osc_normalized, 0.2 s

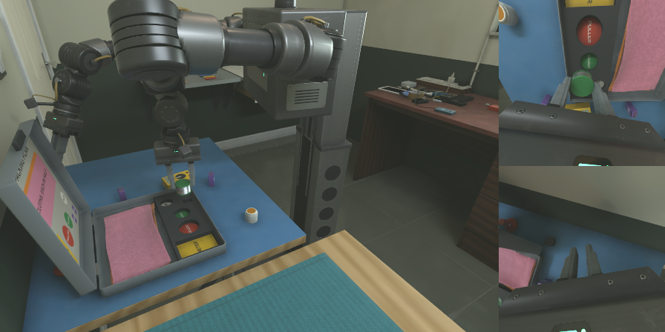R 737 29 944, 37 34 -87, 68 -74 0, 16. L 398 190 899, -1 -1 -100, 100 -5 -1, 41. Base. Camera 399 891 1329, -23 -84 -49, -96 26 0

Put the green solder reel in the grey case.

[0.000, 0.000, 0.000, 0.000, 0.000, 0.000, 0.71, 0.047, 0.058, -0.055, 0.000, 0.000, 0.000, 0.44, 0.000, 0.000, 0.000]
